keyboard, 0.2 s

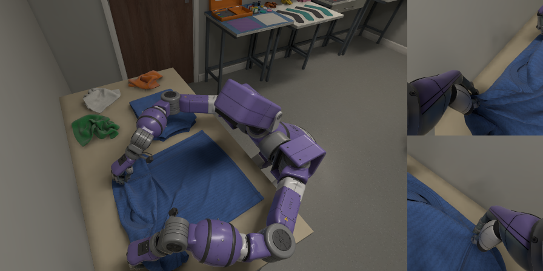R -316 861 541, -3 100 -2, -88 -3 -48, 0, tips 15 47 120, 18 58 125, 3 56 124, -13 53 122. L -180 822 231, -7 100 -1, 99 7 15, 0, tips 17 -47 121, 24 -58 126, 5 -54 124, -13 -49 121. Base. Camera 1697, 1 73 69, 100 -2 0

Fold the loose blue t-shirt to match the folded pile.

R> a2 r7 w1
